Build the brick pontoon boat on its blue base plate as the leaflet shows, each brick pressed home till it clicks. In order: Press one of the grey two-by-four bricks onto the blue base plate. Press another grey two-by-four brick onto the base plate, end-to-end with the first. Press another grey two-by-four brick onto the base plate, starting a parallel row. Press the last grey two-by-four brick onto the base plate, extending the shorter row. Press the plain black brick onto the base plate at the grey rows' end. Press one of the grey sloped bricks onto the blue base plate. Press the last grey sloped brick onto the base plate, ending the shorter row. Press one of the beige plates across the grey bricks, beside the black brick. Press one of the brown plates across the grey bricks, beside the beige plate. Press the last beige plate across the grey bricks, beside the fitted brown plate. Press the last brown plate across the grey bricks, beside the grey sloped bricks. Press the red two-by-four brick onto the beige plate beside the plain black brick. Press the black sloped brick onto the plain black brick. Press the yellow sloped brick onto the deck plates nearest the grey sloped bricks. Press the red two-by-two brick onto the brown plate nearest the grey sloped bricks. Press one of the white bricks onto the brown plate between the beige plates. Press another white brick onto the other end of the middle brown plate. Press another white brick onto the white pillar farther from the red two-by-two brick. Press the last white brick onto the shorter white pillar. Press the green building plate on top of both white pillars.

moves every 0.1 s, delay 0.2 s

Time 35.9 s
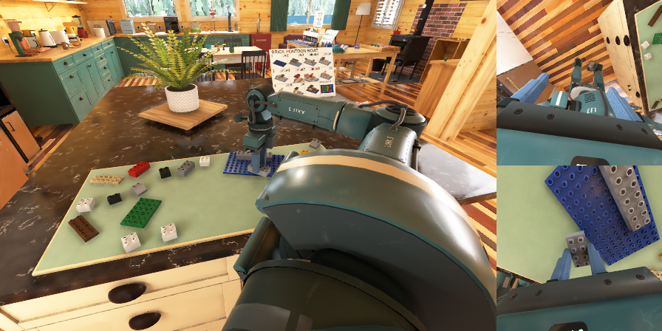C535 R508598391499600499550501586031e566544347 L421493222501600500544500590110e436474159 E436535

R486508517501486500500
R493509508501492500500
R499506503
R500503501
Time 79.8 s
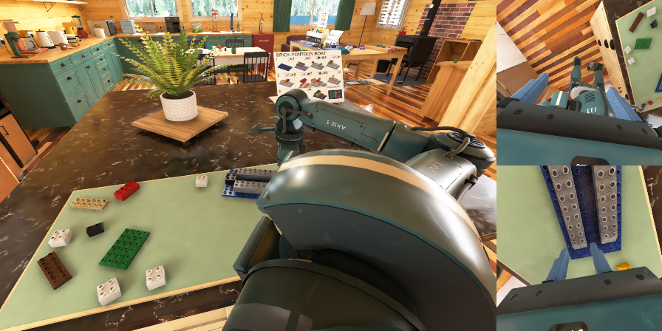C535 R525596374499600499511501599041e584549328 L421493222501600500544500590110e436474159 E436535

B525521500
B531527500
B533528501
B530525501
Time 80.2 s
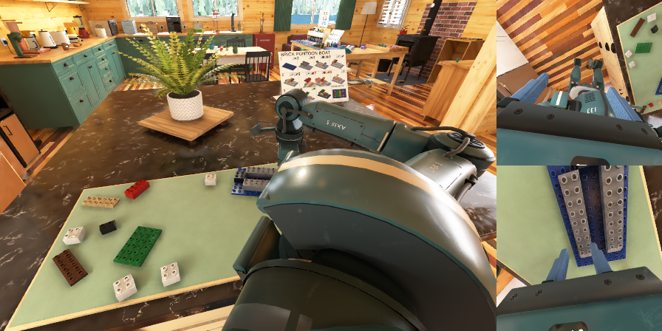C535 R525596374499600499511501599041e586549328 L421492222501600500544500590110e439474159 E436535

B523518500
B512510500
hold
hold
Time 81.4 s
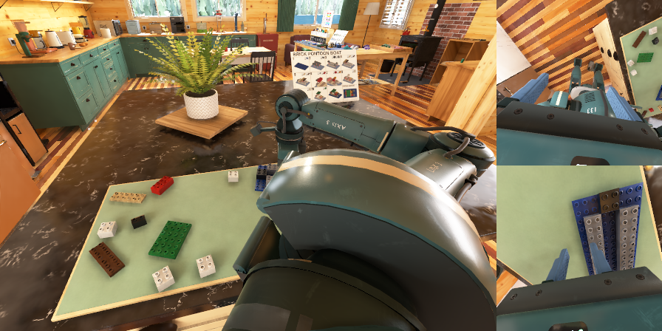C535 R525596374499600499511501599041e584549328 L421493222501600500544500590110e436474159 E436535

R484495499500507500540
R471495499500512500540
R460496499500516500540
R452498498500519500540
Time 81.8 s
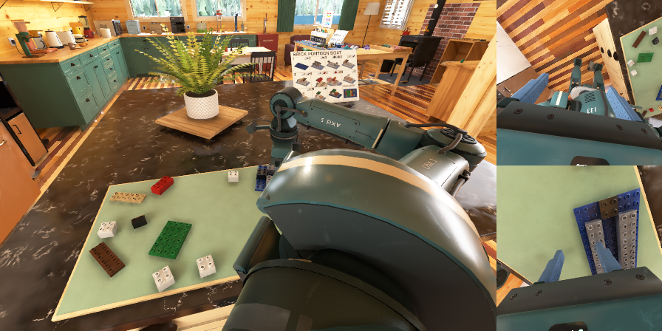C535 R520595373499600499519501598064e583549330 L421493222501600500544500590110e436474159 E436535

R447499498500521500532e466494532
R446499498500521500500
R445499498501521501500
R446500497501522501500
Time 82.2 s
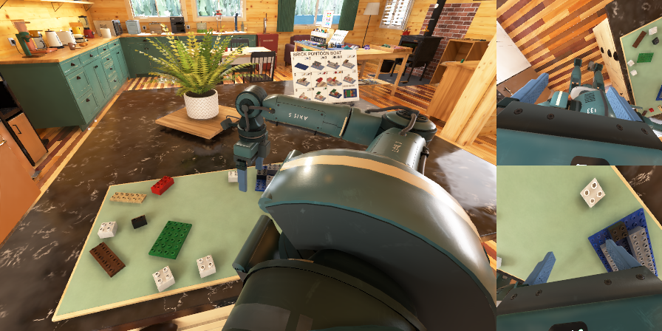C535 R499594373499600499545501589100e571546342 L421493222501600500544500590110e436474159 E436535

R446500498500522500500
R447500498500521500500
R446500498500521501500
R446499498500522501500
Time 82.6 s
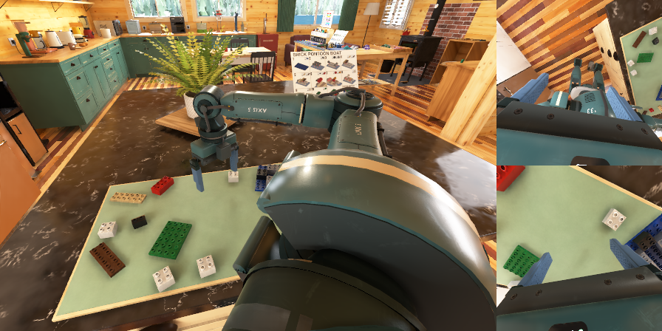C535 R476594372500600500571500570110e552540354 L421493222501600500544500590110e436474159 E436535

R447500498500521501500
R446500497500521500500
R446500498501521500500e447491501
R446500498501521501500
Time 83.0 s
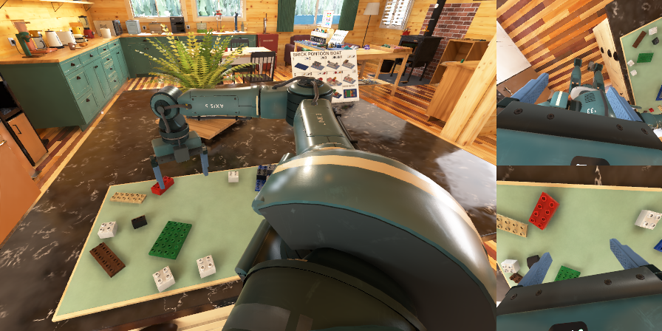C535 R453594370499600500590501545110e531536360 L421493222501600500544500590110e436474159 E436535

R447500498501521501500
R449503497500521500500
R451504498500520500500
R459506498500517501500
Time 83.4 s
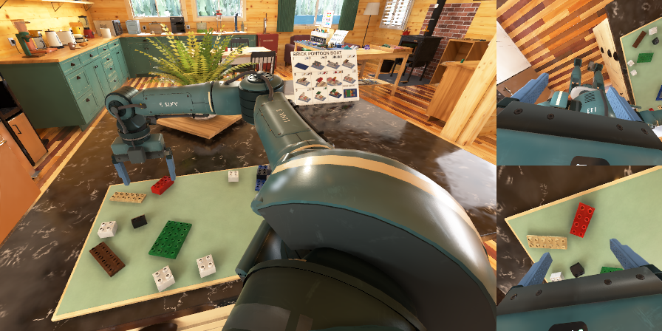C535 R430593369500600500599500514110e507533359 L421492222501600500544500590110e436474159 E436535

R468508499500513501500
R481510500501508501500
R492510500501504500500
R499507501
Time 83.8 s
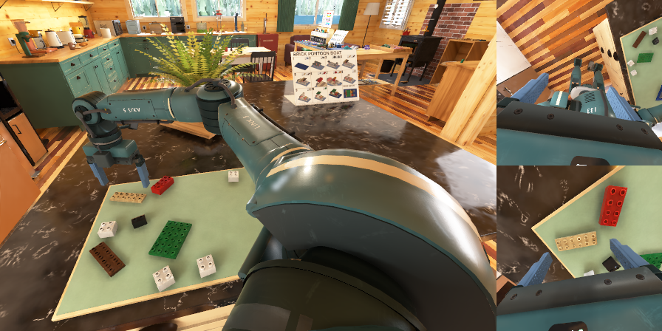C535 R414596368499600500600501491110e489535353 L421492222501600500544500590110e437474159 E436535

hold
hold
R500500500
hold
hold
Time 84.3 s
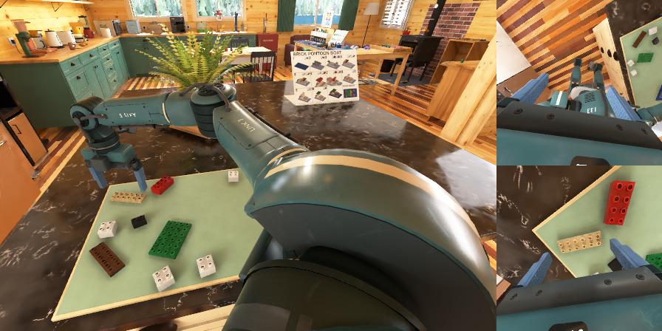C535 R413598369499600500599501489110e486536351 L421492222501600500544500590110e436474159 E436535

R500506500
R501512499499499500500
R501516499
R500516500
R500514500
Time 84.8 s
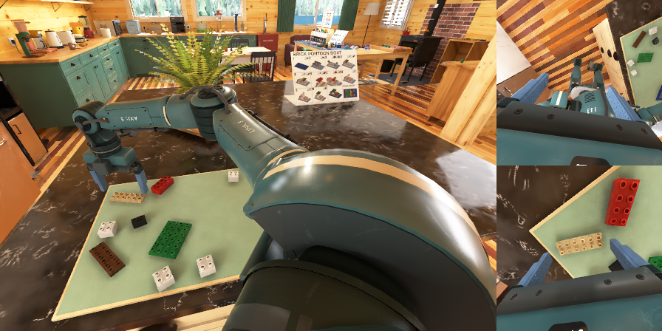C535 R413601368499600500599501490110e486537351 L421492222501600500544500590110e436474159 E436535

R500512500501500500460
R500508500501500500460
R500504500500500501460
R500502500500500501460
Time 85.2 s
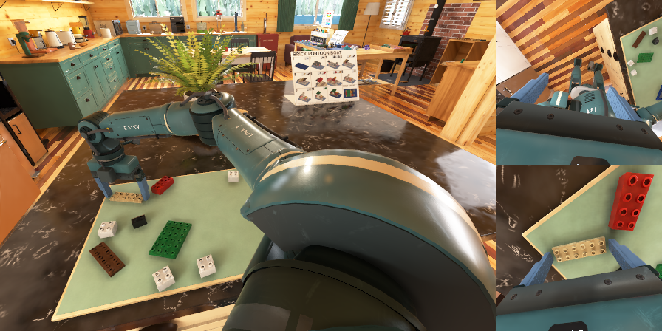C535 R413607368499600500599501490101e486540351 L421492222501600500544500590110e436474159 E436535

R500502500500500500490
R500502500500500500490
R500502500499500500490
hold
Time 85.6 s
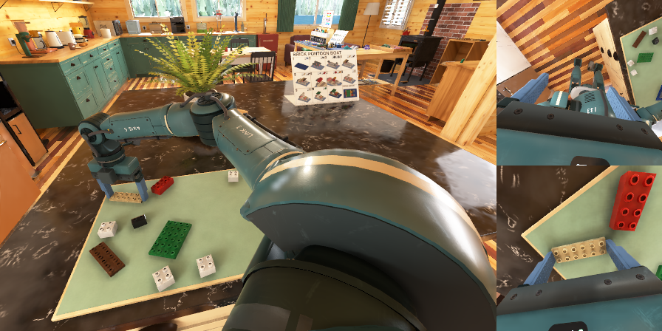C535 R413607369499600500599501490095e486541351 L421492222501600500544500590110e436474159 E436535

R500502500500500500500
hold
hold
R500493500
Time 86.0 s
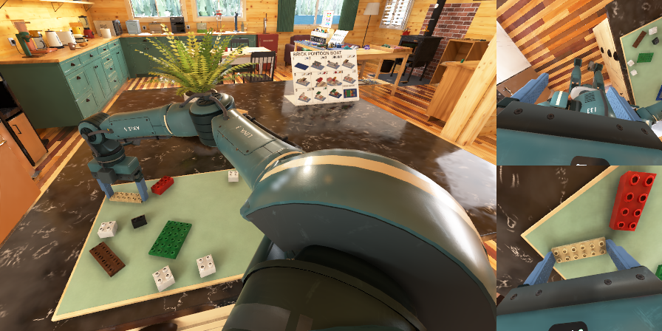C535 R413607369499600500599501490095e485541351 L421492222501600500544500590110e436474159 E436535

R500484500
R500475500
R500473500
R500478500
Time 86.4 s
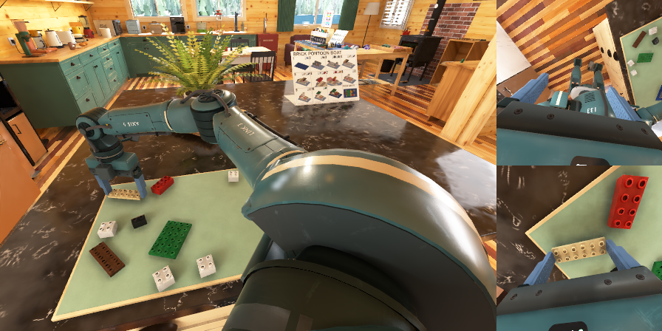C535 R413603368499600500599501490095e486539351 L421492222501600500544500590110e437474159 E436535

R500485500
R500492500
hold
hold
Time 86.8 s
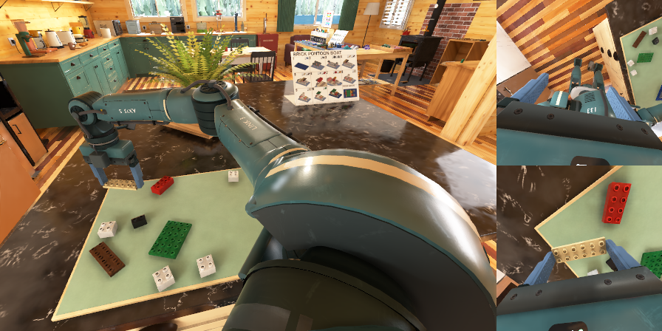C535 R413595368499600500599501490095e487535352 L421492222501600500544500590110e436474159 E436535

hold
B500500495
B500500482
B500500464
B500500448
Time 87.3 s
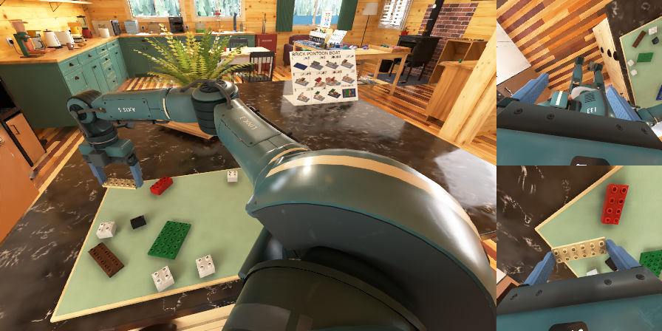C535 R413594368499600500599501490095e486535352 L421493222501600500544500590110e437474159 E436535

B501500439
B501500439
B500500448
B500500462
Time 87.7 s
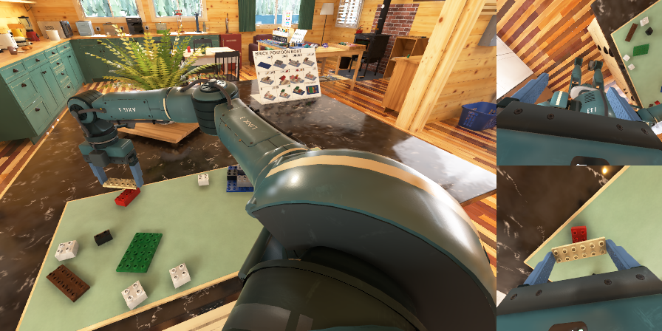C535 R413594368499600500599501490095e487535352 L421492222501600500544500590110e436474159 E436535

B500500480
hold
hold
hold
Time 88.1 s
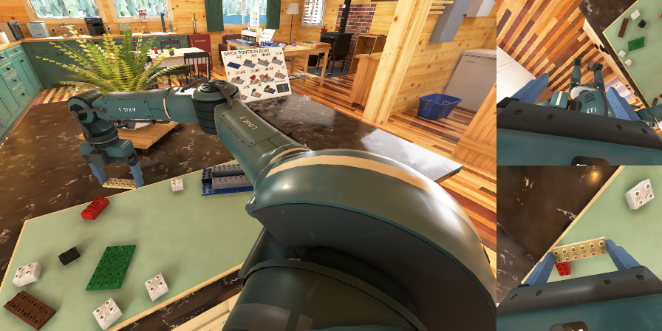C535 R413594368499600500599501490095e487535351 L421492222501600500544500590110e436474159 E436535

hold
hold
hold
R507497502500493500500
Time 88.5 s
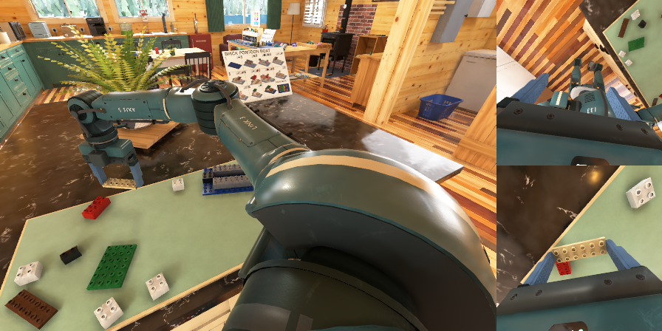C535 R413594368499600500599501490095e487535351 L421492222501600500544500590110e436474159 E436535

R516495505500486500500
R527494509500478500500
R535496511500472500500
R540497513500468500500
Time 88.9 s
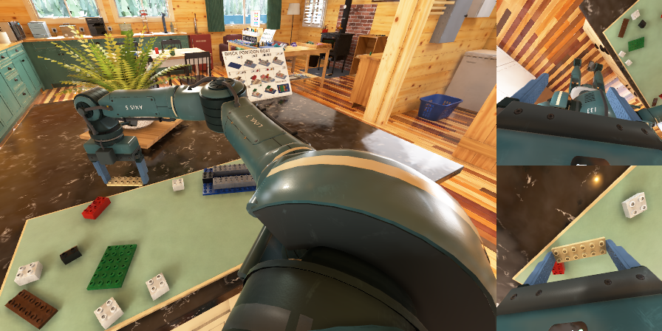C535 R417593370499600500600501504095e490535353 L421492222501600500544500590110e437474159 E436535

R542498514500467499500
R542499514499466499500
R542500513499466499500
R542500513500467500500
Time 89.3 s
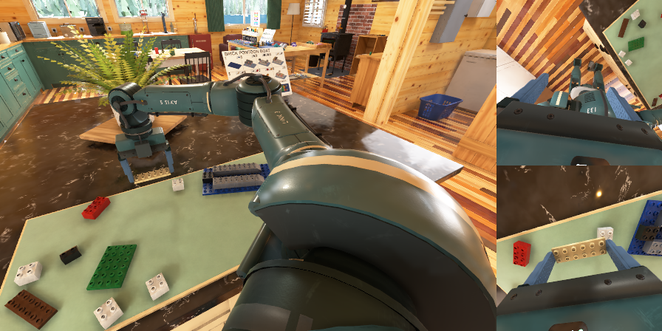C535 R434592375499600500587500549095e506534358 L421492222501600500544500590110e436474159 E436535

R542500513500467500500
R541501513500466500500
R541502514500466500500
R542503514500467499500
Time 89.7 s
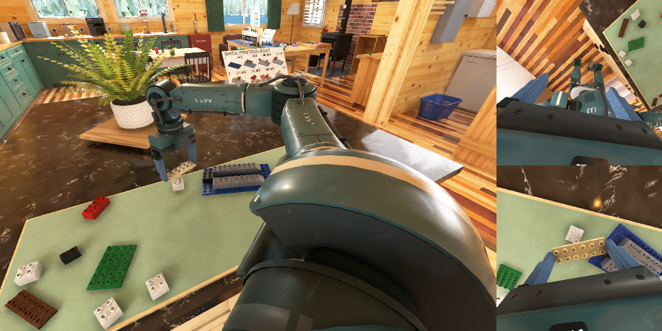C535 R452592381499600500553501585095e523536360 L421492222501600500544500590110e436474159 E436535

R541505513500468499500
R535508511500470500500
R528510509499475500500
R518511505500483499500
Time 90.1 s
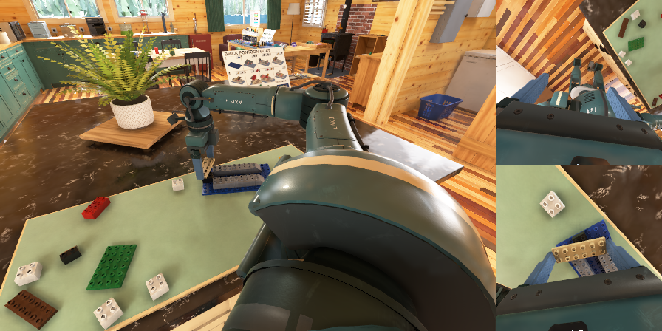C535 R470594387499600500507500600095e538538358 L421492222501600500544500590110e436474159 E436535

R508510502500492500500
R502507501500497500500
hold
hold
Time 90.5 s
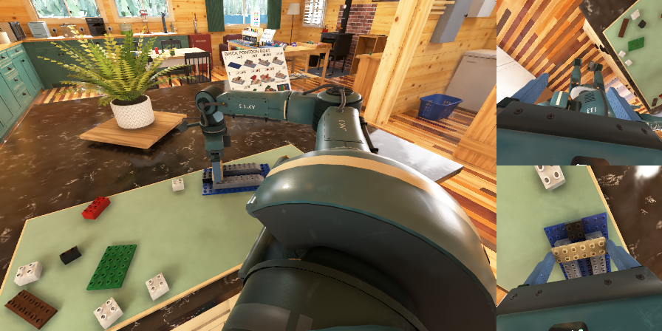C535 R476599389499600500486500599095e545539357 L421492222501600500544500590110e436474159 E436535

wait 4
R499502499
R499504499
R500505499
R500505500
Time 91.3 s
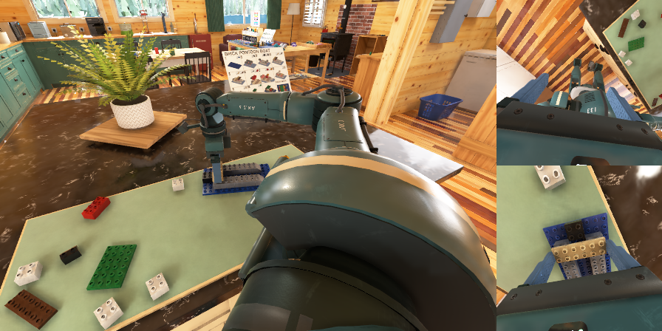C535 R476599389499600500486500599095e544540357 L421492222501600500544500590110e436474159 E436535

R499503501
hold
R500502499
hold
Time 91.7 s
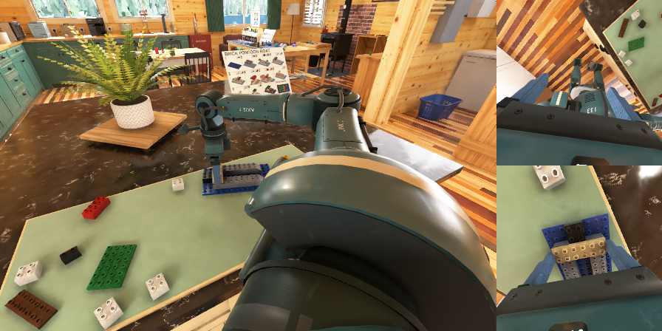C535 R476601389499600500486500599095e544540357 L421492222501600500544500590110e436474159 E436535

R501505499
R500509500
R500513500
R500516500
hold
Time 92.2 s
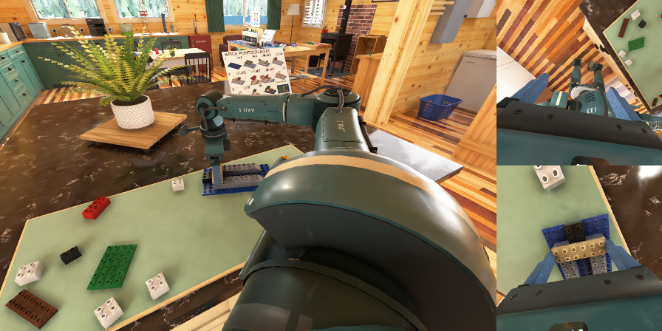C535 R475601389499600500486500599095e544540357 L421493222501600500544500590110e436474159 E436535

R501512500
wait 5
R501506500
R501502500499500500510
R501501500499500500509
